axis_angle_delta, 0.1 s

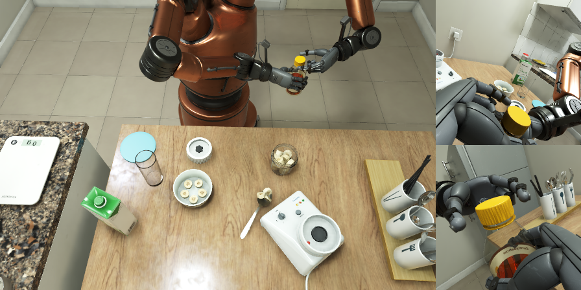R 460 -2 183, 21 92 -34, 98 -20 6, 38, tips 12 16 103, 16 65 104, 3 68 105, -11 72 102. L 459 -19 255, -82 -51 -28, -53 85 0, 37, tips 13 -5 104, 13 -73 105, 5 -37 63, -8 -34 56. Camera 796 -704 921, -38 34 -86, 68 73 -1

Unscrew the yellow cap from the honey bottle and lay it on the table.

right position: 0.0 0.0 0.0; rotation: -0.99 0.05 -0.14 0.1; gripper: 2.3; thumb: 0.5 4.4 -2.1; index: 0.1 -2.7 -0.7; middle: 0.1 -1.6 -0.5; ring: 0.1 -0.8 -0.1
left position: -1.1 -0.6 -0.3; rotation: 0.61 -0.79 -0.03 0.5; thumb: 0.0 0.0 0.0; index: 0.0 0.0 0.0; middle: 0.0 0.0 0.0; ring: 0.0 0.0 0.0
